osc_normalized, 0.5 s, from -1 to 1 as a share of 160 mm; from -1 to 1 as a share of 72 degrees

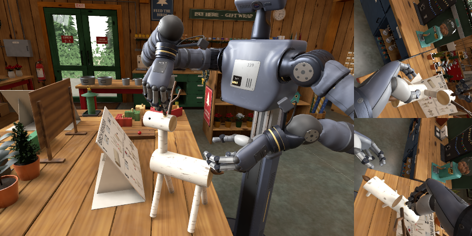R 518 33 388, -21 -25 -95, 78 55 -31, 1, tips 15 37 124, 21 52 125, 4 55 126, -13 49 122, -28 50 109. L 464 197 305, 30 -94 -16, -77 -34 54, 38, tips 15 -21 124, 24 -74 125, 6 -74 125, -10 -40 66, -22 -40 60. Base. Camera 832 552 562, -54 -77 -33, -83 56 2

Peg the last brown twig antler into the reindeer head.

[-0.037, -0.011, -0.114, -0.017, 0.020, 0.014, 1.00, 0.000, 0.006, -0.002, 0.001, -0.009, -0.005, 0.000, 0.000, 0.000, 0.000, 0.000, 0.000, 0.000, 0.000, 0.000, 0.000, 0.000, 0.000, 0.000, 0.000, 0.000, 0.21, 0.000, 0.000, 0.000, 0.000, 0.000, 0.000, 0.000, 0.000, 0.000, 0.000, 0.000, 0.000, 0.000, 0.000, 0.000, 0.000, 0.000, 0.000]
